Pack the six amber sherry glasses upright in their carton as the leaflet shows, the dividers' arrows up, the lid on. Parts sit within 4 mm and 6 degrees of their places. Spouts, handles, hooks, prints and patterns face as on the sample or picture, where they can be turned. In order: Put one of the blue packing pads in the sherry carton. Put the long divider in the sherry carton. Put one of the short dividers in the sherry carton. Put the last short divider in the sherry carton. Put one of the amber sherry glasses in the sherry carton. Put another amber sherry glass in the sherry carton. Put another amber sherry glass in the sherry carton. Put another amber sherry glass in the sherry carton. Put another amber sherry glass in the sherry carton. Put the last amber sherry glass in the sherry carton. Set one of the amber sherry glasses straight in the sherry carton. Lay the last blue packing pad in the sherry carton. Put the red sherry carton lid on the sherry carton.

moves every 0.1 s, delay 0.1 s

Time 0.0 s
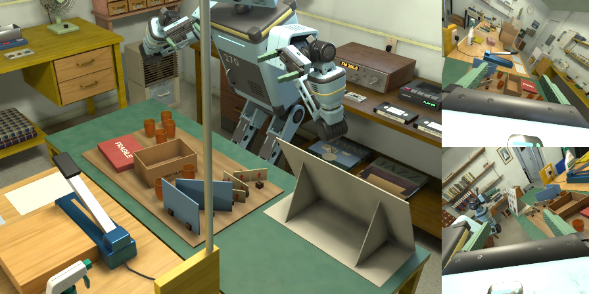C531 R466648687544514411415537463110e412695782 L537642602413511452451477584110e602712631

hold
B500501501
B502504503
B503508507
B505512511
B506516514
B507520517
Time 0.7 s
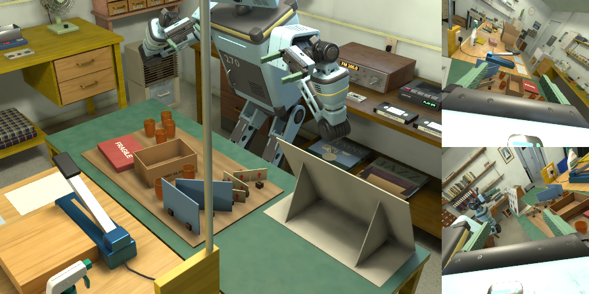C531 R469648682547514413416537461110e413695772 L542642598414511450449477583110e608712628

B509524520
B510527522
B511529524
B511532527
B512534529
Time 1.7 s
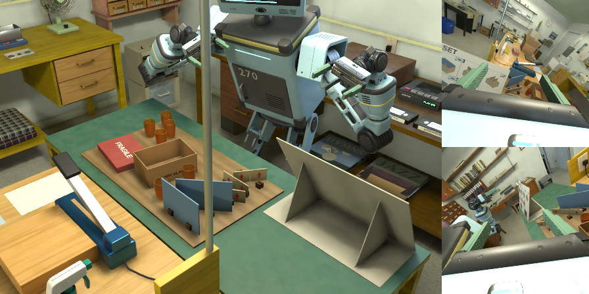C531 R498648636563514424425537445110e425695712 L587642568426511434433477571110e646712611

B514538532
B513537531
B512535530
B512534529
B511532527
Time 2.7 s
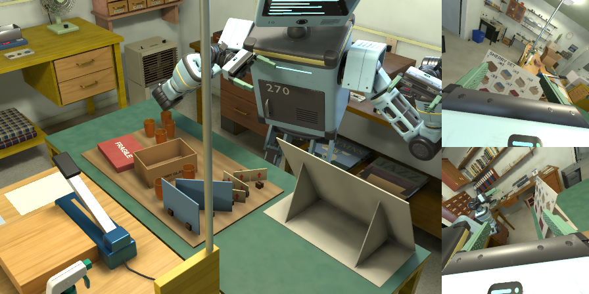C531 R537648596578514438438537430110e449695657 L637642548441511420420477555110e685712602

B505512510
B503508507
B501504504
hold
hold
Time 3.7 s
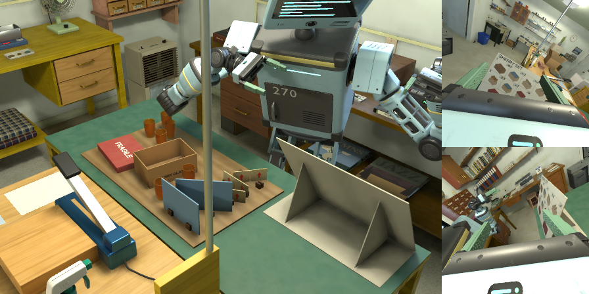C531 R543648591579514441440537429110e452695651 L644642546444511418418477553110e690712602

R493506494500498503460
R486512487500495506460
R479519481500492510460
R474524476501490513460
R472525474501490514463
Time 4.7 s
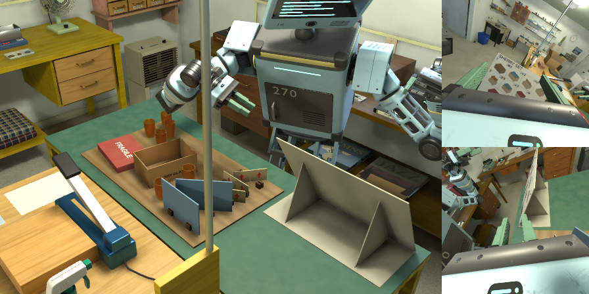C531 R520668571582546465454516413026e452690645 L644642546444511418418477553110e690712602

R470525475500490515500
R470525474500490515500
R470525474501490515500
R470525473501490515500
R469525473500490514500
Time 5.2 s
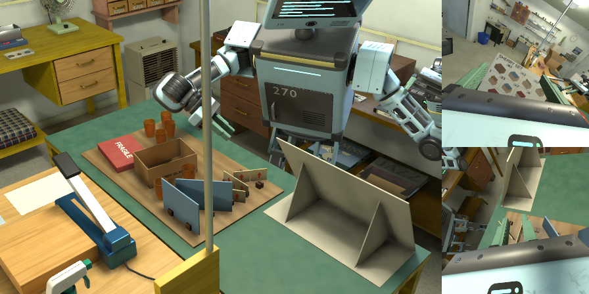C531 R504682557572567482470507405026e457680633 L644642546444511418418477553110e690712602

R470526473500490514500
R471526473500491515500
R474524474500491514500
R478521477500492512500
R483517482499494510500
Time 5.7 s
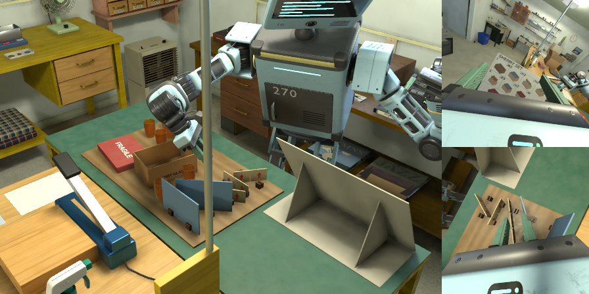C531 R490694544557582493486502401026e467670621 L644642546444511418418477553110e690712602

R490510490499497506500
R496503496
hold
hold
R504509500
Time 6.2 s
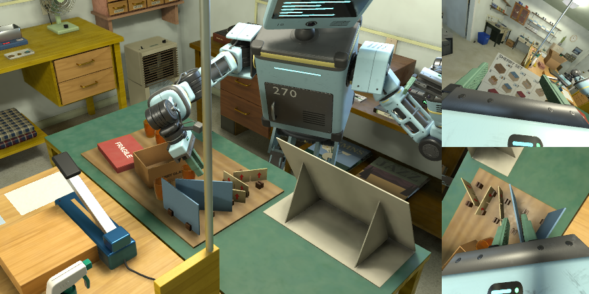C531 R485699539550586496491500400026e474664615 L644642546444511418418477553110e690712602

R508518500
R508523500
R506521500500500501500
R505519500
R504515500
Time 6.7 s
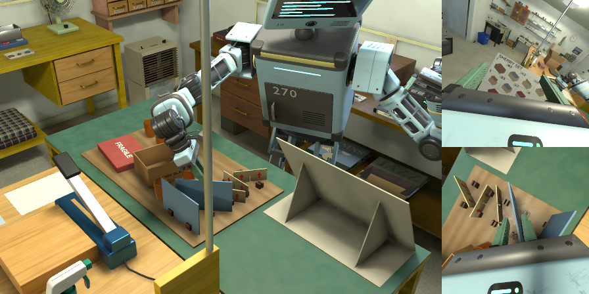C531 R488708539549587496491500400026e473672617 L644642546444511418418477553110e690712602

R502509499
R500504499
R500502500
hold
hold
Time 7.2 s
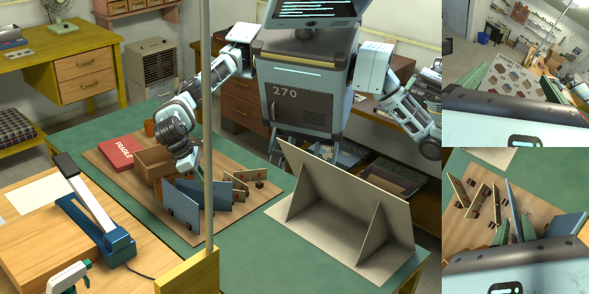C531 R489712539549587496491500400026e473673617 L644642546444511418418477553110e690712602

R500499500500500500474
hold
hold
hold
hold
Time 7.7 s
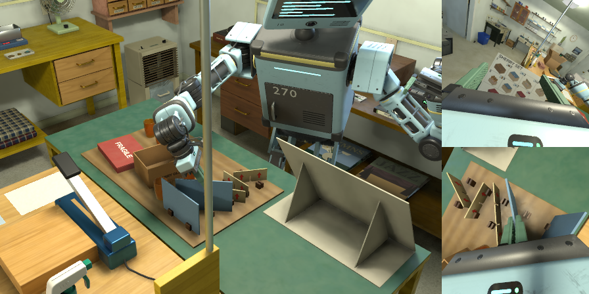C531 R489712539549587496491500400003e473673617 L644642546444511418418477553110e690712602

hold
R500488500
R500474500
R498463502499500500500
R495460507498498500500
R487467518493494499500
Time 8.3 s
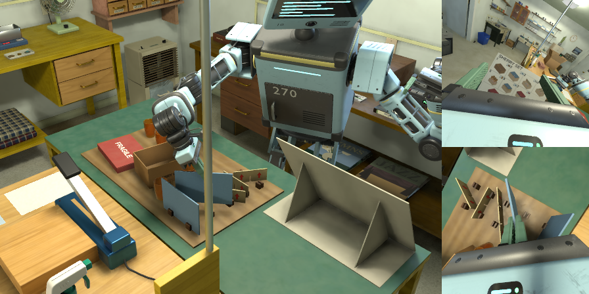C531 R488700539549587495492499400003e471667617 L645642546444511418418477553110e690712602

R479479530489491498500
R475488537487490497500
R474492538486489497500
R474495538486489497500e472520541
R475495538486488497500e476517541
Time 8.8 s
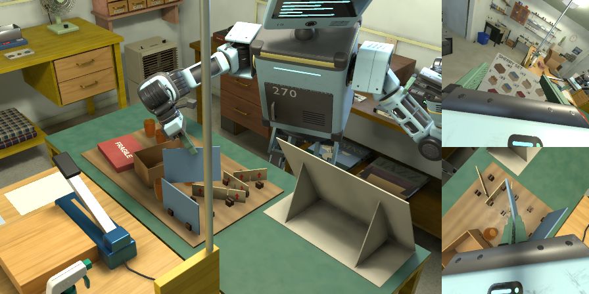C531 R478691554553584486506479402003e455673634 L644642546444511418418477553110e690712602

R475495539486488497500
R474494539486489497500
R474494539486489497500
R475495538487489497500
R476498537487489498500
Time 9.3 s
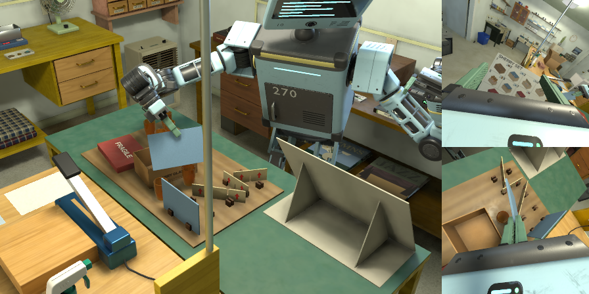C531 R462687578562574476526451417003e442680661 L644642546444511418418477553110e690712601

R477503535486488498500
R478510533486488498500
R481516530487489497500
R485519523489491498500
R490518516492493499500
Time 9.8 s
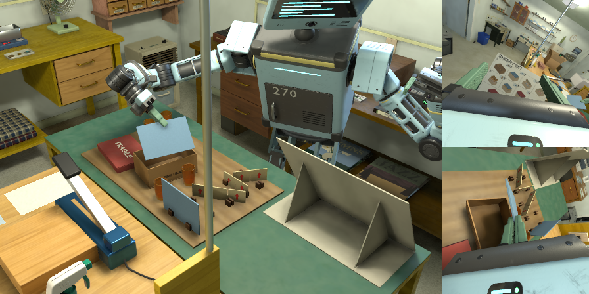C531 R450692596571564471538430439003e439684679 L644642546444511418418477553110e690712601

R495511508495496499500
hold
hold
hold
R502506499500501500500
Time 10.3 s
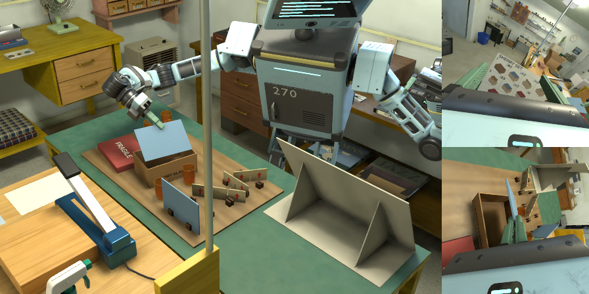C531 R448696598573562471540426446003e439685681 L644642546444511418418477553110e690712601

R504512498
R505512500
R504510502
R500515501501501498500
R498521498502500496500
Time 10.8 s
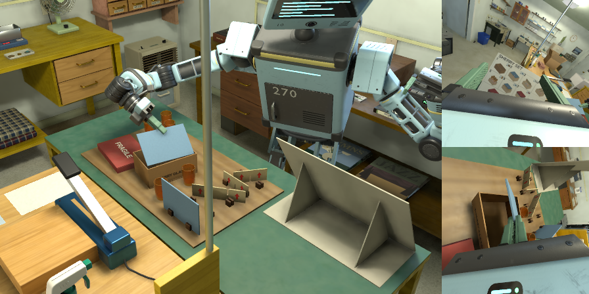C531 R450701599573561470540426445003e440687683 L644642546444511418418477553110e690712601

R498524497502500496500
R499523497502500498500
R501522498
R501522497
R501518497
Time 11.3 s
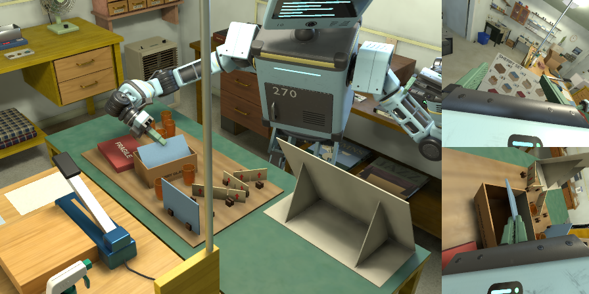C531 R450714597576559472536426443003e442692681 L644642546444511418418477553110e690712601

R501513497
R501507498
hold
hold
R500500500500500500510
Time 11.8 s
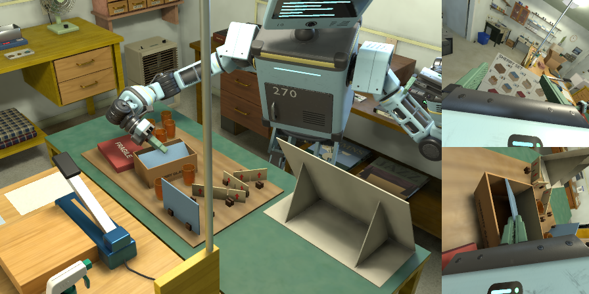C531 R450719596576559472536426443003e443693680 L644642546444511418418477553110e690712601

hold
hold
hold
hold
hold
R497490506
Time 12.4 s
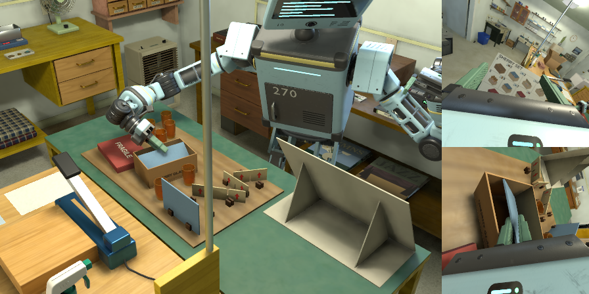C531 R450719596576559472536426443013e443693680 L644642546444511418418477553110e690712601

R493479511
R492471513501501500500
R494470511503502500500
R505479497508506501500
R516491480512510501513
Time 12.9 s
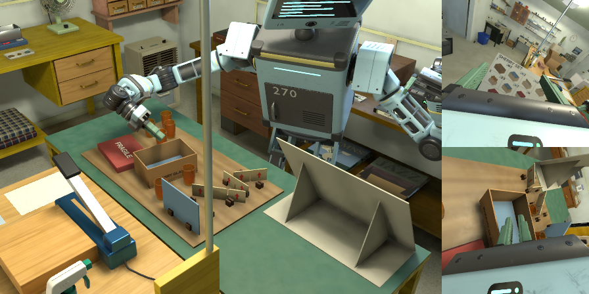C531 R447706601575560472535428439013e440688684 L644642546444511418418477553110e690712601

R523499471514512501500
R524502469514512501500
R524504469514512502500
R524504469514512502500
R524504469514512502500
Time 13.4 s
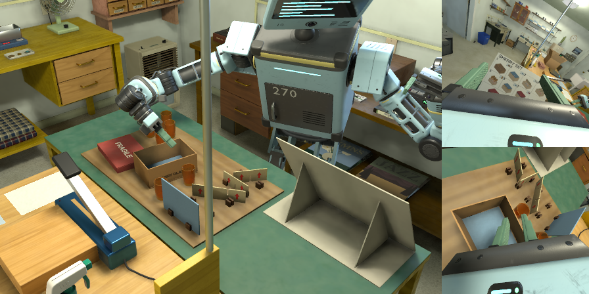C531 R461707584566571474519451415026e442689670 L644642546444511418418477553110e690712601

R524504470514512502500
R524504470514512502500
R524504470514513502500
R523506471514513502500
R523508472514512501500
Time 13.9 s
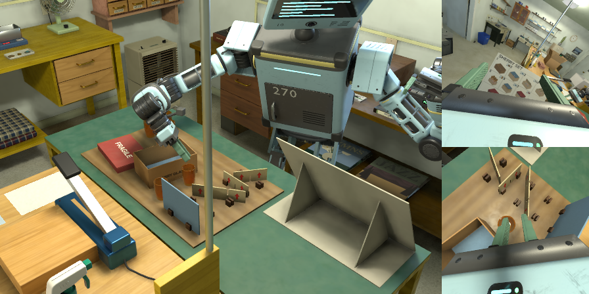C531 R475709567558579480499477403026e448688652 L644642546444511418418477553110e690712601

R524511474514512501500
R524513475514512502500
R520514480512510502500
R515512486508508502500
R508507492504504501500
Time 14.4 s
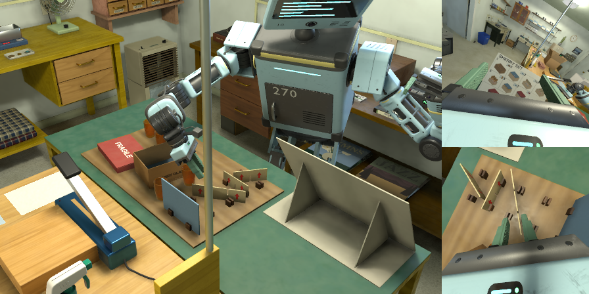C531 R486716556552585489479500402026e457687637 L645642546444511418418477553110e690712601

hold
R500500500500500500500
hold
R500502500
R503509500
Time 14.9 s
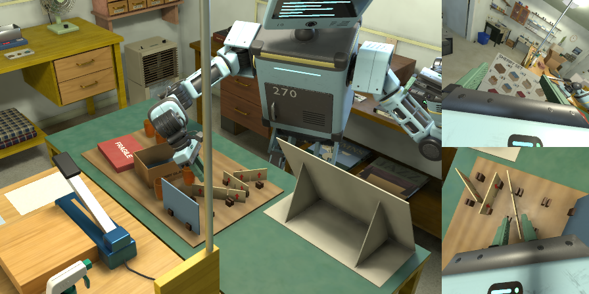C531 R487717555552585489479501402026e457687636 L644642546444511418418477553110e690712601

R506517499
R508520499
R507520498
R505519499
R503515499500501500500
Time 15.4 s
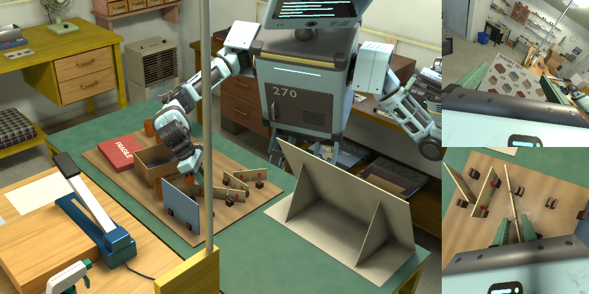C531 R490727554552585489479501402026e459691636 L644642546444511418418477553110e690712601

R501509500
R501504500
hold
hold
R500500500500500500474
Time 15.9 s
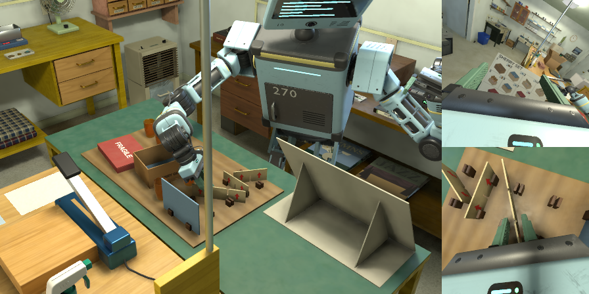C531 R491729554552585489478501403026e460692637 L644642546444511418418477553110e690712601

hold
hold
hold
hold
hold
R500487500
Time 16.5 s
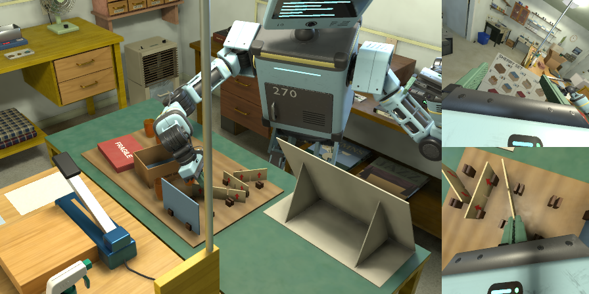C531 R491729554552585489478501403002e460692637 L644642546444511418418477553110e690712601

R500473500
R499463501500502500500
R498461502500504500500
R495468505501509500500
R493480508501515500500
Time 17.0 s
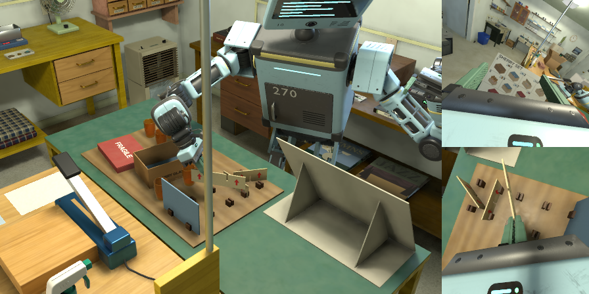C531 R490713555551585486473501404002e457687636 L644642546444511418418477553110e690712601

R492491510501518500500
R491495510501518500500
R491496510500518500500
R491497510500518500500
R491497510501518500500
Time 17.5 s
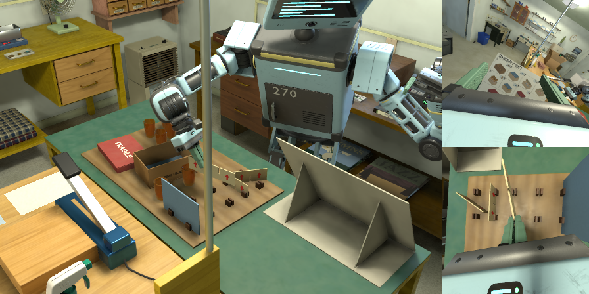C531 R485708561542586470440502420002e449687649 L644642546444511418418477553110e690712601

R491497510501518500500
R491497510501518500500
R490496510501518500500
R490497510500519500500
R490497511500519500500
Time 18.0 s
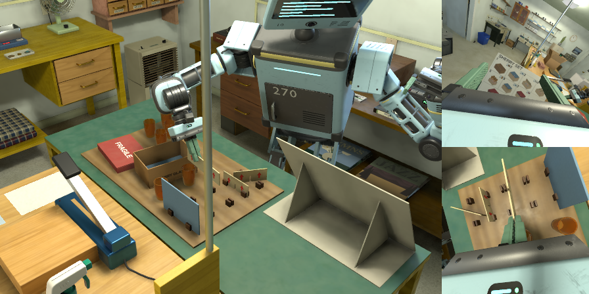C531 R480707565531586460418502443002e445687657 L644642546444511418418477553110e690712601

R490497511501518500500
R490497510501518500500
R490497511501518500500
R490496511501518500500
R490496512501518500500
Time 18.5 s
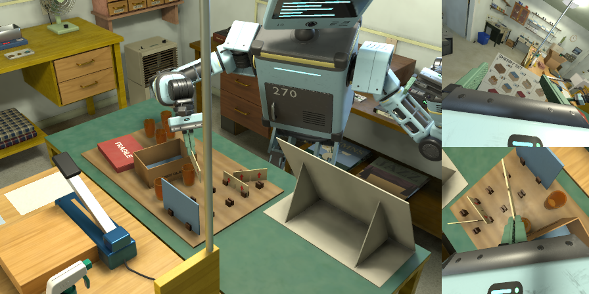C531 R474705572515587452403503475002e442685665 L644642546444511418418477553110e690712601

R490497512501518500500
R490497511501518501500
R490497512501518501500
R490497512501518500500
R490497512501519500500
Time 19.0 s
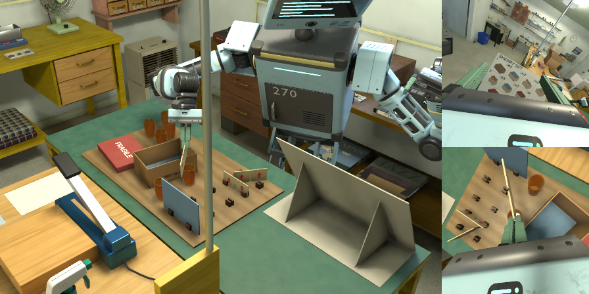C531 R468703579496587452401502513002e440683670 L644642546444511418418477553110e690712601

R490497512501519500500
R490496512501518500500
R490496513501518501500
R490497513501518501500
R490498513500518500500
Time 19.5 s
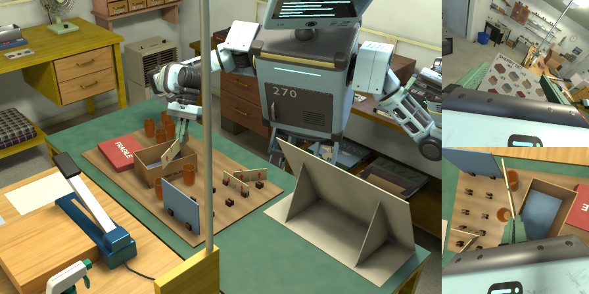C531 R463701585480588457410501543002e440683671 L644642546444511418418477553110e690712601

R490500513500518500500
R491502512501518500500
R492504511501518500500
R492506511501518501500e499496499
R493508511501518501500e497490501
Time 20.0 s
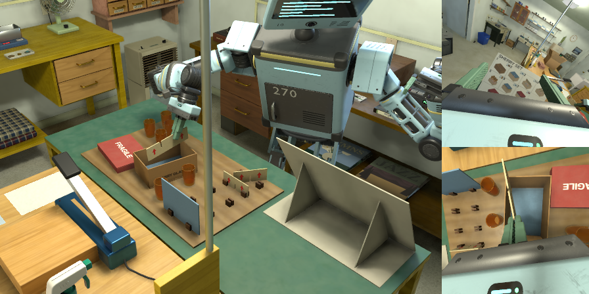C531 R458703592465588468432500574002e440682671 L644642546444511418418477553110e690712601

R494507510501515500500e497490501
R496506507501511499500e498493501
R497504504501506500500e499496501
R498501501500502500500
R500500500
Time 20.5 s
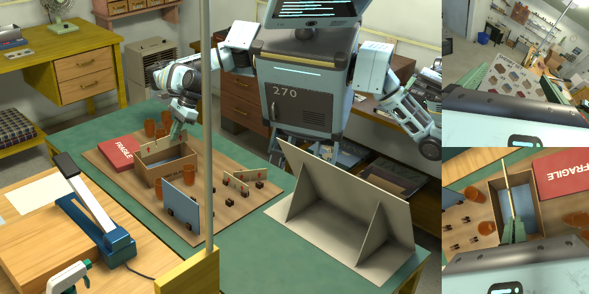C531 R455705595460588475447499584002e439679672 L644642546444511418418477553110e689712602

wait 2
R500500500
R500503500
R500509501500501501500
R499511500
R498510498
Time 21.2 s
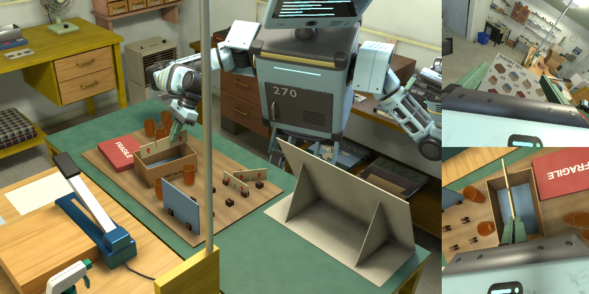C531 R455707596459588476447499585002e439680672 L644642546444511418418477553110e689712602

R497510498
R499513500499500502500
R501518501498500503500
R502523501497499504500
R501524501
